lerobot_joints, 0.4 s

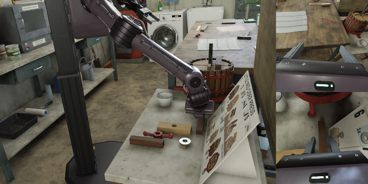R joints 35 68 -71 60 -36 40 -156, 455 -448 72, 33 58 -74, 87 -50 0, 38. L joints 3 123 -42 116 15 26 -89, 483 370 378, 63 -53 -57, -64 -77 0, 110. Torso joints 778. Base. Camera 26 -1342 624, 16 90 -40, 98 -21 -7
{"right_j1.pos": 34.6, "right_j2.pos": 68.3, "right_j3.pos": -70.8, "right_j4.pos": 59.7, "right_j5.pos": -36.2, "right_j6.pos": 40.0, "right_j7.pos": -156.4, "right_grip.pos": 35, "left_j1.pos": 3.3, "left_j2.pos": 123.1, "left_j3.pos": -41.8, "left_j4.pos": 115.9, "left_j5.pos": 14.9, "left_j6.pos": 25.9, "left_j7.pos": -89.0, "left_grip.pos": 100, "t1.pos": 778.3, "forward.pos": 0.0, "left.pos": 0.0, "turn_left.pos": 0.0}

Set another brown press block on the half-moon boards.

{"right_j1.pos": 34.6, "right_j2.pos": 67.2, "right_j3.pos": -71.0, "right_j4.pos": 58.9, "right_j5.pos": -35.8, "right_j6.pos": 39.7, "right_j7.pos": -156.5, "right_grip.pos": 35, "left_j1.pos": 3.3, "left_j2.pos": 123.1, "left_j3.pos": -41.8, "left_j4.pos": 115.9, "left_j5.pos": 14.8, "left_j6.pos": 25.9, "left_j7.pos": -89.0, "left_grip.pos": 100, "t1.pos": 778.2, "forward.pos": 0.0, "left.pos": -0.1, "turn_left.pos": 0.0}
